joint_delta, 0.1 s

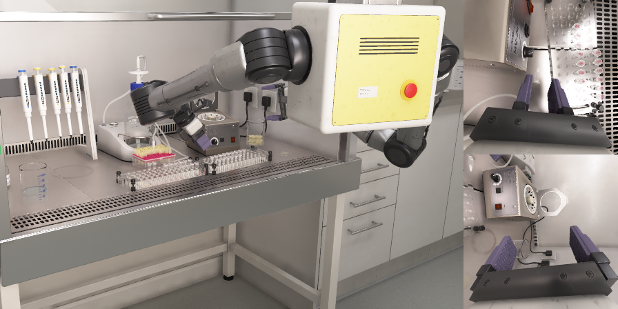R joints 28 20 -30 101 44 -35 80, 618 -71 195, 74 65 -18, 13 12 98, 94. L joints 61 33 -73 67 -79 61 -64, 629 163 65, 5 -59 -80, -100 -9 0, 30. Torso joints 363. Base. Camera -1080 781 550, 89 -37 -28, -38 -92 3

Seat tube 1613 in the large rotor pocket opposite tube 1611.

L541500453525436530576500 B500500500
